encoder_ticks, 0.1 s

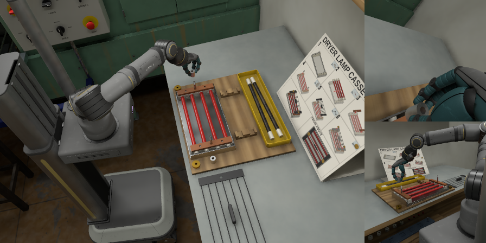R joints 68 52 102 119 -63 45 19, 457 127 144, 0 0 -100, 79 61 0, 12, tips 13 27 104, 20 51 105, 5 52 105. Torso joints 522. Base. Camera 460 -816 1009, -6 63 -78, 99 -8 -13
2823,2642,3204,3399,1330,2562,2264,12,13,27,104,20,51,105,5,52,105,522,0,0,2048

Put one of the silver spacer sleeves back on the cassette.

2836,2636,3178,3418,1309,2532,2283,0,13,34,102,19,47,104,5,49,104,522,0,0,2048
